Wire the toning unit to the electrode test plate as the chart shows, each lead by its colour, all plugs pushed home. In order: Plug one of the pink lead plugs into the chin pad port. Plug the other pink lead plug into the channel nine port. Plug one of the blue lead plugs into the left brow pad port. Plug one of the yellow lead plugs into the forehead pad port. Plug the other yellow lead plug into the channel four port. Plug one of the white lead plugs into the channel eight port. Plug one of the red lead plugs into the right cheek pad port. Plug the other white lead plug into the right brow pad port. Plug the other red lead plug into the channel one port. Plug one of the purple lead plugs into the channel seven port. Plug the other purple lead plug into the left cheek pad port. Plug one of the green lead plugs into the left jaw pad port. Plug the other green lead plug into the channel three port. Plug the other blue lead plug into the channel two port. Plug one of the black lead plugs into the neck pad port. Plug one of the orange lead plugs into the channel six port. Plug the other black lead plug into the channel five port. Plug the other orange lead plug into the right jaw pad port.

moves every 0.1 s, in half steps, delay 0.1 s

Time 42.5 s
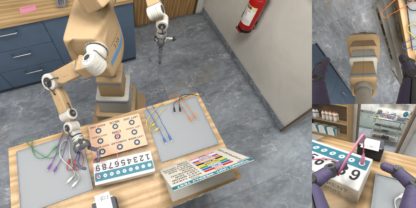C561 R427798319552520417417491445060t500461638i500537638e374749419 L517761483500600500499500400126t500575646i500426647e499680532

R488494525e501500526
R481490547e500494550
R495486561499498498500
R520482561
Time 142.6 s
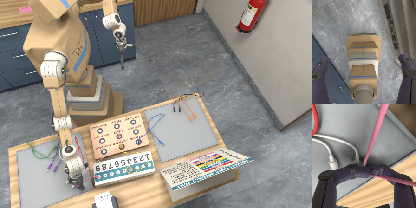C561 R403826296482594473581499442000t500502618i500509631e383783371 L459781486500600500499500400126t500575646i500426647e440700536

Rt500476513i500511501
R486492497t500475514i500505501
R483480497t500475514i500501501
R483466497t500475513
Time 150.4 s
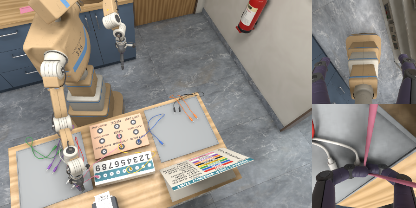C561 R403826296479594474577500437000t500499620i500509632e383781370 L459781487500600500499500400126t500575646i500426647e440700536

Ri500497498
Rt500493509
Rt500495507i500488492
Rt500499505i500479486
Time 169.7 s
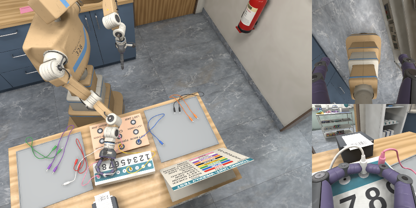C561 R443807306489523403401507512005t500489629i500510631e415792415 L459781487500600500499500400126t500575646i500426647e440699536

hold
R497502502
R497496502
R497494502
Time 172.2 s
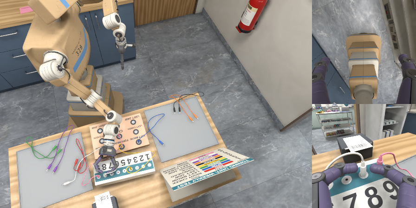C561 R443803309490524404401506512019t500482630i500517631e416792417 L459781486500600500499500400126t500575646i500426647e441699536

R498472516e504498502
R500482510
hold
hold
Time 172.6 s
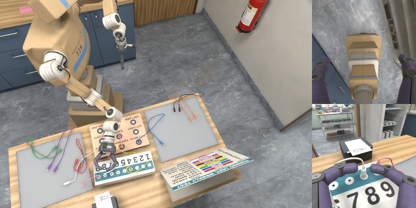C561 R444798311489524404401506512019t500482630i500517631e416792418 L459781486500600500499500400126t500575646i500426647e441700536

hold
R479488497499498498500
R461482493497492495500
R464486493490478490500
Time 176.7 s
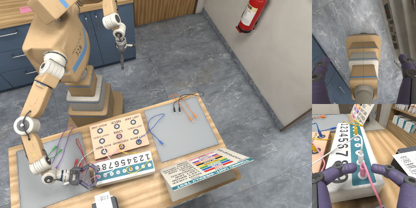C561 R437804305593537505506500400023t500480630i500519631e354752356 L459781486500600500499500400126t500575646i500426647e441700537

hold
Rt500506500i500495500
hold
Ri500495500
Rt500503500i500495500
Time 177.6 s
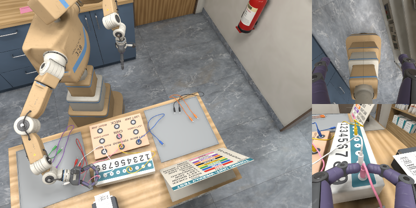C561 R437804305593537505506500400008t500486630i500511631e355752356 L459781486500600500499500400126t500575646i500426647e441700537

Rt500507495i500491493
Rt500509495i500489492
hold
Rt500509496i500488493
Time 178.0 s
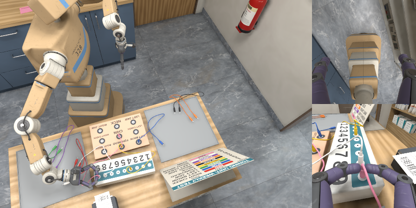C561 R437804305593537505506500400006t500487629i500509630e355752356 L459781486500600500499500400126t500575646i500426647e441700537

hold
Rt500510495i500487492
Ri500486491
Ri500485491
R499502503t500510494i500484490
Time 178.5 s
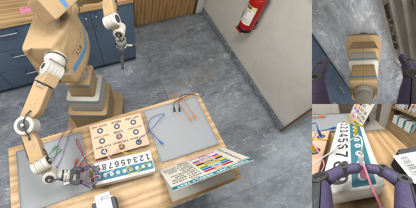C561 R437804305593537505506500400005t500488629i500509630e355752356 L459781486500600500499500400126t500575646i500426647e441700537

R499508503t500511494
R497514502501500502500t500512493i500482488
R497516502t500513492i500480486
R497516502t500514491i500479485
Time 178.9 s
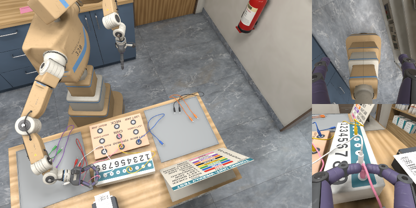C561 R437804305593536505506500400005t500488629i500509630e356752355 L459781487500600500499500400126t500575646i500426647e441700536

R495514503
R494504502
R494496502
R495496503
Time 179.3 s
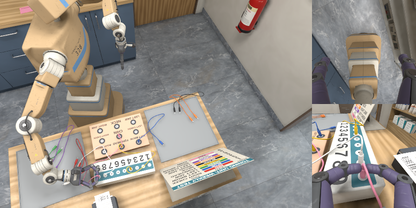C561 R437805305593537506506500400005t500488629i500509630e357752355 L459781486500600500499500400126t500575646i500426647e440700536

hold
hold
hold
R497496502t500511494i500483490
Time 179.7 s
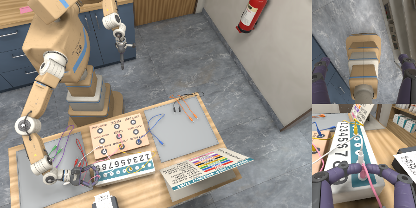C561 R437804305593537505506500400005t500488629i500509630e356752355 L459781486500600500499500400126t500575646i500426647e441700536

R499496503t500504498i500494497
Rt500499500i500501500
Rt500497500i500503500
R499498503t500495500i500505500
Rt500493500i500508500
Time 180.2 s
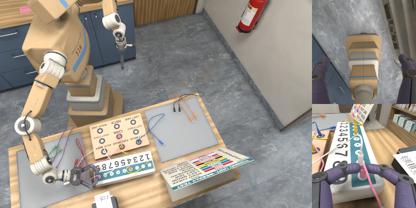C561 R437804305593537505506500400009t500486629i500511630e356752355 L459781486500600500499500400126t500575646i500426647e441700536

Rt500493500i500507500
Rt500498500i500504500
hold
Rt500502501
hold
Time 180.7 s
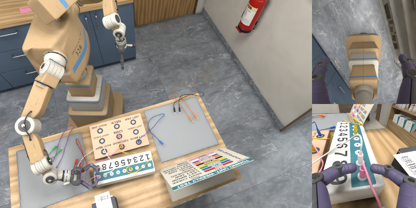C561 R437805305593537505506500400022t500480630i500518630e356752355 L459781486500600500499500400126t500575646i500426647e441700537

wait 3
R498494504
hold
hold
R492470506
R486446505
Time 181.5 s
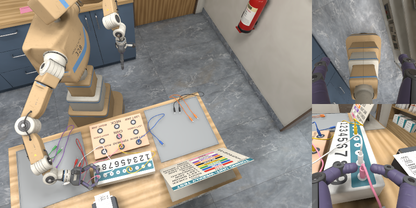C561 R437804305593537505506500400021t500481630i500518630e356752355 L459781486500600500499500400126t500575646i500426647e441700537

R486434505498500508500
R489430502499500520500e493456490
R494434502500500532500e520462484
R498440501498500540500e545464477
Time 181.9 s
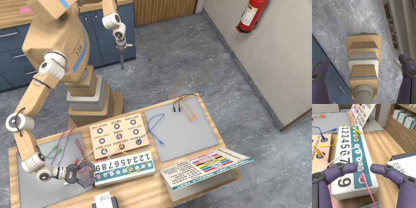C561 R434790305588547504505500400021t500481630i500518630e350744355 L459781486500600500499500400126t500575646i500426647e441700537

R501446504499498544500e561456473
R502452506498498540500e571456473
R501468509499498527500e555468482
hold
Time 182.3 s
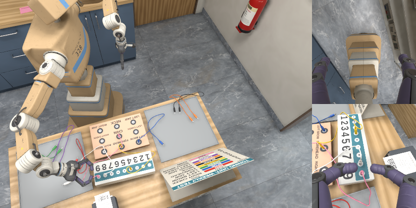C561 R434781305572570503505499400021t500481630i500518630e360737351 L459781486500600500499500400126t500575646i500426647e441700537

hold
hold
hold
hold
hold
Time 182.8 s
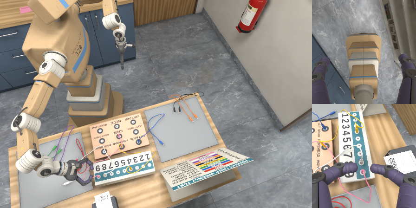C561 R434780305570572504505500400021t500481630i500518630e362735350 L459781486500600500499500400126t500575646i500426647e441700537

hold
hold
B503500496
B511497483
R502498503 B521494466
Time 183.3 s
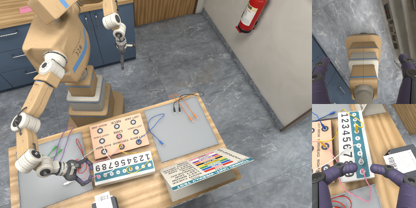C561 R433780305570572503504500400021t500481630i500518630e362735350 L460781485500600500498500400126t500575646i500426647e441700536

B529492453
B535490444
B536489443
B533490448
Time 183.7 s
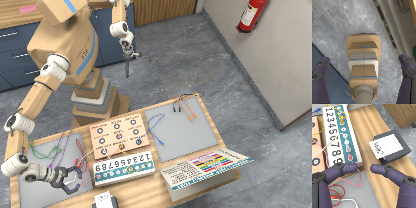C561 R419781293569572493490500401021t500481630i500518630e356735349 L472781468500600500484500401126t500575646i500426647e458700523

B527492458
B516496474
hold
hold
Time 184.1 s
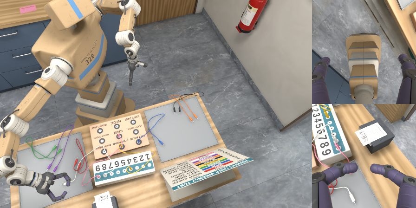C561 R407781286568572486479500402021t500481630i500518630e349735349 L478781454500600500473500404126t500575646i500426647e473699509

hold
hold
hold
hold
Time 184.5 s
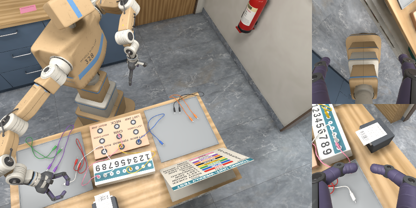C561 R407781287568572486479500402021t500481630i500518630e349735349 L478781455500600500473500404126t500575646i500426647e473700508

hold
hold
hold
hold
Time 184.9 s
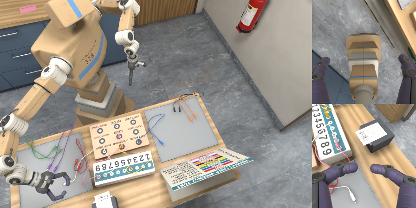C561 R407781287568572486479500402021t500481630i500518630e349735349 L478781455500600500473500404126t500575646i500426647e473700508

R510496508473474506500t500499500i500501500
R519496514446450513500e492518506
R524496518436442517500e489518505
R526496516438440515500
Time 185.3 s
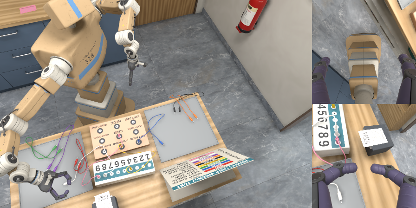C561 R410781288567572483504474404022t500480630i500519631e348737349 L478781455500600500473500404126t500575646i500426647e473700508

R523496516439440517500e497508502
R522496514439440517500e500510500
R525496515440440519500e504510499
R525496515439440520500e503510501
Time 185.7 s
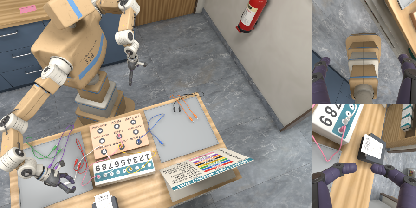C561 R415781290566573480548439437023t500480630i500519631e346740351 L478781455500600500473500404126t500575646i500426647e473700508

R523496516439440520500e500506500
R523496516440440522500e505506497
R525496515439438524500
R523496513441440523500e510504493
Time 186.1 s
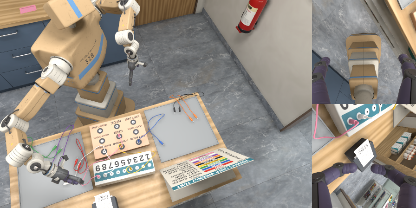C561 R421781293563573475575434498023t500480630i500519631e346742351 L478781455500600500473500404126t500575646i500426647e473699508

R522496514444440524500e509506496
R523496516442440525500e513508494
R525494515442438525500
R525496515443438526500
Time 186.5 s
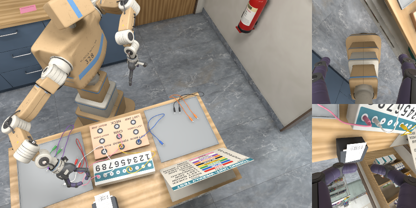C561 R427781295561574472572462557023t500480630i500519631e347743351 L478781455500600500473500404126t500575646i500426647e473700508

R523498516444440528500e511502495
R523496516443438529500e513502494
R523496513443438529500e512492492
R523496513444438531500e514498493
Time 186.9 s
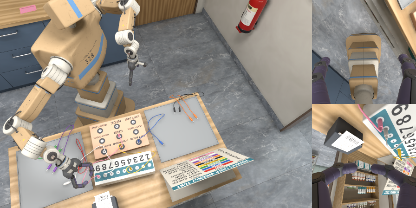C561 R432781298559574468540508592023t500480630i500519631e349743350 L478781455500600500473500404126t500575646i500426647e473700508

R523496516445440530500e514498493
R525496515445440530500
R525498515445438533500
R522496514446440534500e518492490
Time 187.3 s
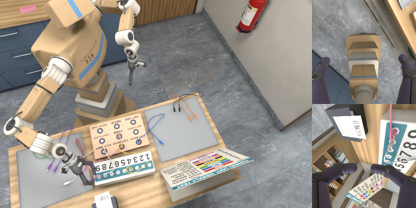C561 R438781300557574464490549586023t500480630i500519631e351742348 L478781455500600500473500404126t500575646i500426647e473700508

R523498516447438536500
R523498513449438535500
R523498513447438536500
R523502516450442534500
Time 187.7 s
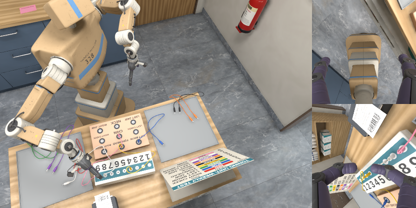C561 R443781302554574461441567545023t500480630i500519631e355740346 L478781455500600500473500404126t500575646i500426647e473700508

R522508514460454527500e520500494
R519510511476468521500e523498492
R505484497500484517500
R489460481517494518500
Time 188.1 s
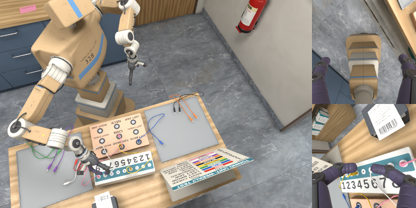C561 R448783304552575460420559508023t500480630i500519631e359738345 L478781455500600500473500404126t500575646i500426647e473699508

R474462462526496521500
R463476445530496523500
R450486452531498525500
R435496476531498525500
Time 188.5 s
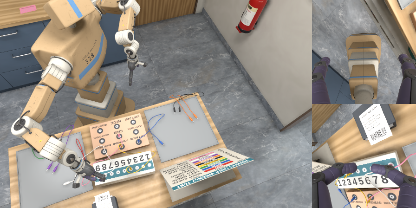C561 R441778294540589478411544515023t500480630i500519631e370726341 L478781455500600500473500404126t500575646i500426647e473699508

R424500498531498525500
R420498528528498524500
R424498556526498524500
R421506580529498521500
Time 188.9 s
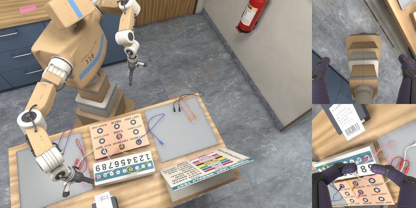C561 R426778297525597500405524520023t500480630i500519631e382712342 L478781455500600500473500404126t500575646i500426647e473699509

R419510591528498520500
R416514598527498518500
R420520595522496514500e441478516
R425540589519494511500e439488517
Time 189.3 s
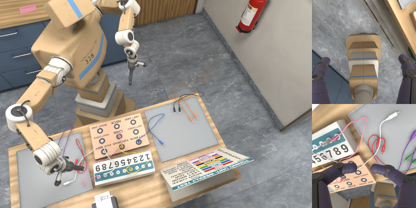C561 R409781315512597519403508522023t500480630i500519631e372705345 L478781455500600500473500404126t500575646i500426647e473699508

R437566579517494508500e456496513
R458584555513496505500e484508501
R477588530509496503500e507528488
R490578514506496501500e514544481
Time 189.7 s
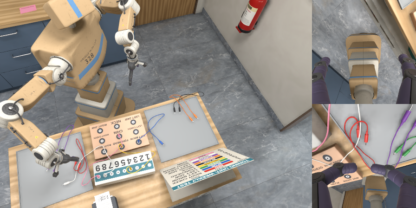C561 R398796329506595530402501519023t500480630i500519631e361704348 L478781455500600500474500404126t500575646i500426647e473699508

R496562505503498501500
R498536504
hold
R499498506
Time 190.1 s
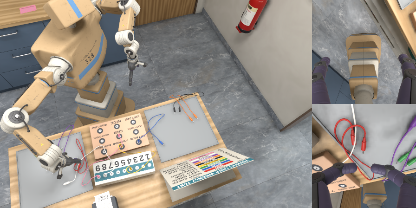C561 R397808329505594533402500517023t500480630i500519631e363712345 L478781455500600500473500404126t500575646i500426647e473699508

hold
hold
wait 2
R497496502
hold
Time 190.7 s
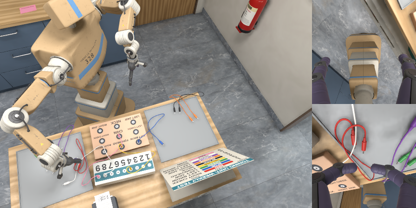C561 R397808329506594532402500517023t500480630i500519631e363712345 L478781455500600500473500404126t500575646i500426647e473699508

hold
R497520507500480500500
R494542509500460500500
R494550509500456500500
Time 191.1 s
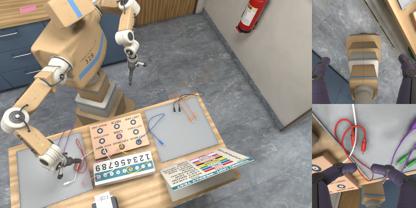C561 R397810330504594533401500511023t500480630i500519631e364713344 L478781455500600500473500404126t500575646i500426647e473699508

R497550509497458499500
R497542509497474499500
R494534506
R496524505
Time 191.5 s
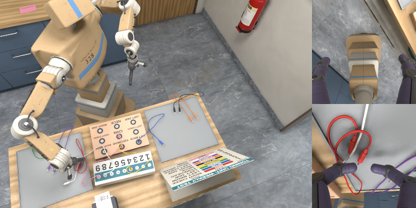C561 R396821331495595532401500483023t500480630i500519631e369723342 L478781455500600500473500404126t500575646i500426647e473699508

R496518505500500500500
R493510504
R490504507
R486502507
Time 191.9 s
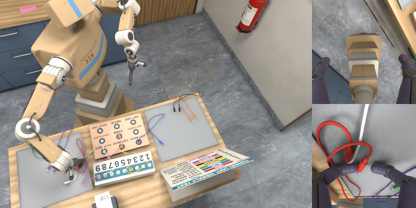C561 R396826331495594532402500483022t500480630i500519631e369729341 L478781455500600500473500404126t500575646i500426647e473699508

R486504507t500505500i500495500
hold
Ri500496501
Rt500502501i500496501
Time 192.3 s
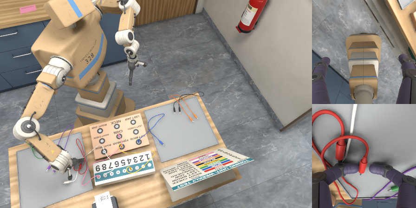C561 R394827331494595532402500483015t500484629i500515630e369727342 L478781455500600500473500404126t500575646i500426647e473699508

Rt500502501i500496501
Rt500502501i500496501
Rt500500499i500498499
Rt500505497i500490494
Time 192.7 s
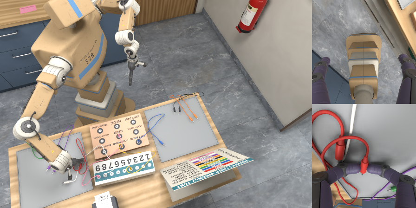C561 R394827331494595532402500483009t500487629i500512630e369726342 L478781455500600500473500404126t500575646i500426647e473699508

Rt500510494i500483489
Rt500512493i500482488
Rt500513494i500481489
hold
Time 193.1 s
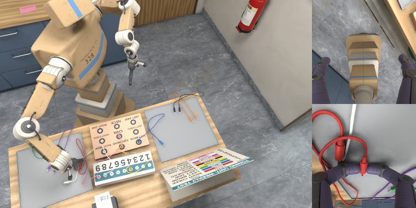C561 R394827331494595532402500483006t500487628i500510628e369727342 L478781455500600500473500404126t500575646i500426647e473699508

hold
R494500506t500512493i500481488
hold
hold
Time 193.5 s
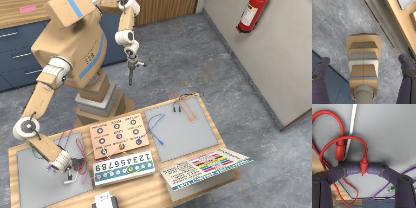C561 R394827331495595532402500483006t500488628i500510629e369726342 L478781455500600500473500404126t500575646i500426647e473699508

R496472505502506499500
R497446502504518499500
R497430502513544501500
R495428503522568504500t500511493i500483489
